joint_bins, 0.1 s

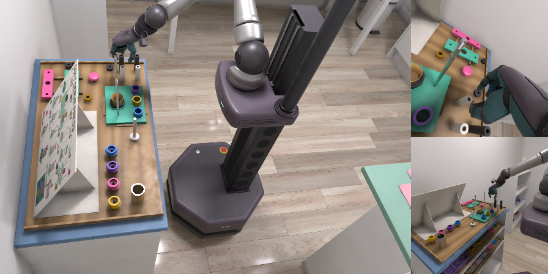R joints 86 62 75 117 -105 40 60, 489 -200 132, 0 -1 -100, 97 -25 0, 21, tips 15 21 124, 15 72 125, 6 44 74, -10 40 66, -22 39 60. Torso joints 727. Base. Camera 546 880 1116, -25 -55 -79, -97 19 17

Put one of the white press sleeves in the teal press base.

127 129 127 128 126 129 130 56 128 128 128 128 128 128 128 128 128 128 128 128 128 128 128 128 128 128 128
